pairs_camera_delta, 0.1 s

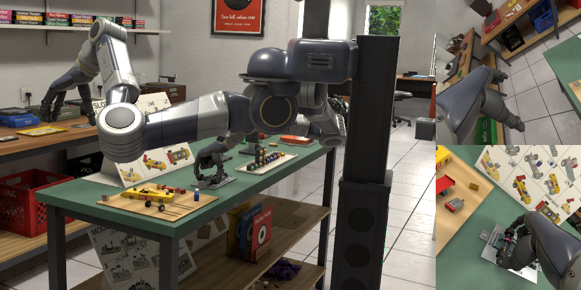R -34 107 1700, -8 97 24, -86 -18 47, 42, tips 14 8 124, 14 85 125, 6 45 63, -10 43 56, -22 42 51. L -361 -64 1274, -4 98 21, 94 11 -33, 96, tips 15 12 123, 21 -106 124, 4 -106 125, -13 -107 122, -28 -104 102. Base. Camera 499, 4 -98 -21

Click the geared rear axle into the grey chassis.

R: position x=+1 y=+2 z=+1 rotation rx=-0.6 ry=+0.1 rz=-0.5 grip=-15 thumb thumb_x=+2 thumb_y=+20 thumb_z=-2 index index_x=+3 index_y=-20 index_z=-2 middle middle_x=+0 middle_y=+0 middle_z=+0 ring ring_x=+0 ring_y=+0 ring_z=+0 little little_x=+1 little_y=-1 little_z=+0 | L: position x=-1 y=+0 z=+1 | base forward=+0 left=+0 turn_left=+0.0
